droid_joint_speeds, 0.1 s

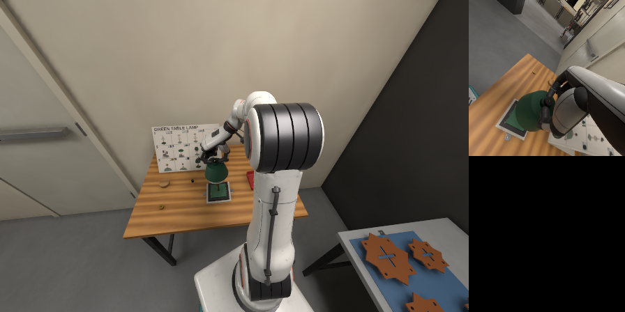R joints 24 10 107 16 83 -133, 532 -66 246, 1 1 -100, 37 93 1, 13, tips 25 42 155, 25 88 156, 9 64 89, -14 61 79, -31 60 72. Torso joints 485. Camera 14 116 797, 64 -36 -68, -49 -87 0

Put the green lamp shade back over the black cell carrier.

[0.00, 0.06, 0.05, 0.06, -0.10, -0.04, 1.00, 0.000, 0.000, 0.000, 0.000, 0.000, 0.000, 0.000, 0.000, 0.000, 0.000, 0.000, 0.000, 0.000, 0.000, 0.000, 0.000]
